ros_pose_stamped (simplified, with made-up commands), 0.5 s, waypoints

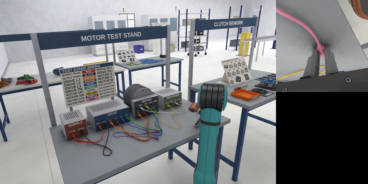R 423 -329 16, 22 51 -83, -91 41 1, 12. Base. Camera -438 643 735, 82 -46 -33, -51 -86 -5
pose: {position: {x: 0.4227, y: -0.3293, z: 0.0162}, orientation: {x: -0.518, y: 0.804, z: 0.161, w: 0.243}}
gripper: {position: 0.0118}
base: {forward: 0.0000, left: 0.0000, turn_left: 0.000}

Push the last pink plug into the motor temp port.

pose: {position: {x: 0.4472, y: -0.3186, z: 0.1124}, orientation: {x: -0.433, y: 0.853, z: 0.131, w: 0.260}}
gripper: {position: 0.0000}
base: {forward: 0.0002, left: 0.0000, turn_left: 0.000}
